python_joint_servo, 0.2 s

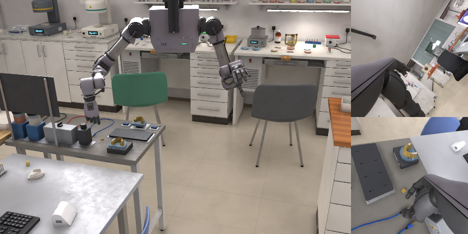R joints -11 45 111 48 -88 -2, 327 -444 110, -51 -9 -86, 81 27 -51, 14, tips 15 27 125, 22 67 126, 5 44 74, -11 40 66, -27 37 59. L joints 0 18 125 0 -35 0, 559 337 376, 80 19 -57, -60 25 -76, 96, tips 15 12 123, 26 -105 124, 5 -106 125, -16 -106 122, -40 -102 103. Torso joints 718. Base. Camera 2202 135 958, -91 -6 -40, -6 100 -3
right.servo_j([-0.186, 0.785, 1.935, 0.836, -1.543, -0.027])
right.gripper.move(0.014)
right.move_thumb(0.015, 0.027, 0.125)
right.move_index(0.022, 0.067, 0.126)
right.move_middle(0.005, 0.044, 0.074)
right.move_ring(-0.011, 0.040, 0.066)
right.move_little(-0.027, 0.037, 0.059)
left.servo_j([0.000, 0.310, 2.183, -0.001, -0.613, -0.007])
left.gripper.move(0.096)
left.move_thumb(0.015, 0.012, 0.123)
left.move_index(0.026, -0.105, 0.124)
left.move_middle(0.005, -0.106, 0.125)
left.move_ring(-0.016, -0.106, 0.122)
left.move_little(-0.040, -0.102, 0.103)
torso.move(0.718)
base.move(0.000, 0.000, 0.000)

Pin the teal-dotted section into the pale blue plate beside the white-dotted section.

right.servo_j([-0.157, 0.774, 1.906, 0.900, -1.531, -0.204])
right.gripper.move(0.013)
right.move_thumb(0.015, 0.026, 0.125)
right.move_ring(-0.012, 0.040, 0.065)
left.servo_j([0.000, 0.311, 2.182, 0.000, -0.613, -0.007])
